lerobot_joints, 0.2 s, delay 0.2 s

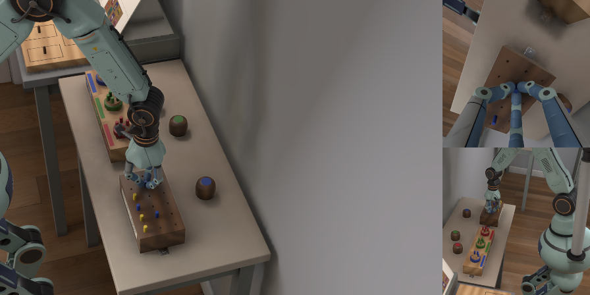R joints 22 25 118 5 30 -26, 381 -160 80, 0 0 -100, 100 0 0, 6, tips 0 -11 147, 9 5 147, -10 6 147. Torso joints 271. Base. Camera 84 -1274 1427, 28 63 -72, 94 -33 7
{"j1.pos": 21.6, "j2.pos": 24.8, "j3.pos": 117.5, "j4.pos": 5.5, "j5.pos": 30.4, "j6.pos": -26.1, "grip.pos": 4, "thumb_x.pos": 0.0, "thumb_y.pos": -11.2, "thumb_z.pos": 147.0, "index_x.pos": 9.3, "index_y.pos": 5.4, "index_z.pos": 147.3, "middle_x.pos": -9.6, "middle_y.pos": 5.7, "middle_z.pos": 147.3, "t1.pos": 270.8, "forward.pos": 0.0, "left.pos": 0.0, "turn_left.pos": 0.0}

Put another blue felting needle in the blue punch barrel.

{"j1.pos": 21.8, "j2.pos": 20.2, "j3.pos": 116.9, "j4.pos": 4.8, "j5.pos": 35.7, "j6.pos": -25.5, "grip.pos": 0, "thumb_x.pos": 0.0, "thumb_y.pos": -4.9, "thumb_z.pos": 143.0, "index_x.pos": -0.6, "index_y.pos": -0.5, "index_z.pos": 140.5, "middle_x.pos": 0.4, "middle_y.pos": -0.3, "middle_z.pos": 140.6, "t1.pos": 270.8, "forward.pos": -0.1, "left.pos": 0.2, "turn_left.pos": 0.0}
